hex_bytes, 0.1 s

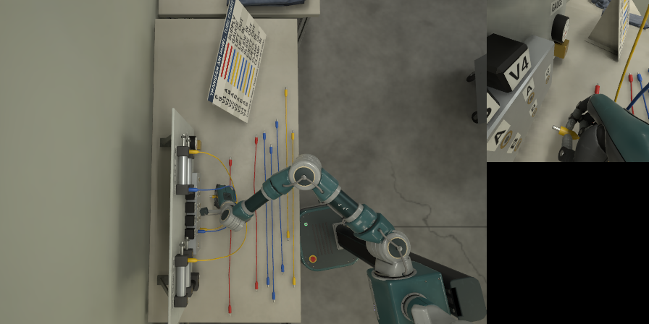R -121 1270 -55, -37 91 -17, 7 21 98, 0, tips 17 36 106, 19 57 109, 7 45 63, -10 41 57, -20 38 54. Camera 1320, 0 100 7, 100 0 0

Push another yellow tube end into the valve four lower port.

80782880481C7EF7CFFFF800800800800800800800800800800800800800800800
